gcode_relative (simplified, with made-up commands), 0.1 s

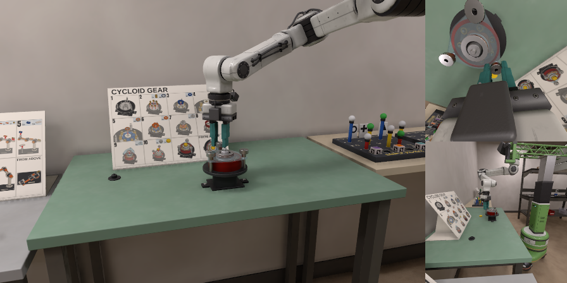R 647 315 116, 0 0 -100, 60 80 0, 25. Base. Camera -262 557 389, 93 -22 -28, -24 -97 -1

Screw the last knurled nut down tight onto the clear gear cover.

G91 G1 X-0.4 Y0.2 Z0.0 A0.0 B0.0 C-10.8 S0.0
